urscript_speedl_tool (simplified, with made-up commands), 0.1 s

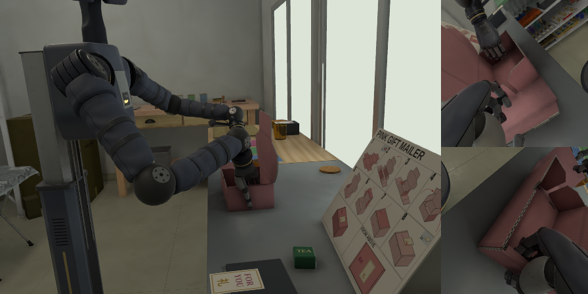R 66 421 1012, 23 93 -28, -1 30 96, 10, tips 15 37 123, 21 61 124, 4 63 124, -13 60 121, -28 63 109. L 47 383 1330, 1 100 -7, -9 7 99, 29, tips 16 -17 106, 16 -78 107, 6 -44 74, -10 -41 66, -21 -39 60. Base. Camera 442, -1 22 97, 100 6 0

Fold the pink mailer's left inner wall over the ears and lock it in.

right: speedl(in_tool([0.000, 0.000, 0.000, 0.00, 0.00, 0.00]), a=5)
right: rq_move(234)
right: set_thumb([0.000, 0.000, 0.000])
right: set_index([0.000, 0.000, 0.000])
right: set_middle([0.000, 0.000, 0.000])
right: set_ring([0.000, 0.000, 0.000])
right: set_little([0.000, 0.000, 0.000])
left: speedl(in_tool([0.001, -0.078, -0.094, 0.00, 0.00, 0.00]), a=5)
left: rq_move(187)
left: set_thumb([0.000, 0.000, 0.000])
left: set_index([0.000, 0.000, 0.000])
left: set_middle([0.000, 0.000, 0.000])
left: set_ring([0.000, 0.000, 0.000])
left: set_little([0.000, 0.000, 0.000])
set_base([0.000, 0.000, 0.00])
